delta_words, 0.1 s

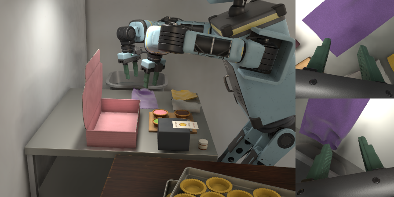R -65 477 1612, 15 99 -5, -70 7 -71, 46. L 26 477 1479, -11 99 11, 72 0 69, 46. Base. Camera 580, 1 35 94, 100 -3 0

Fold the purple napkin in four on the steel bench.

R right 1 near 10 tipnear 1 ccw 8 L right 6 down 1 away 10 ccw 8 B500500500
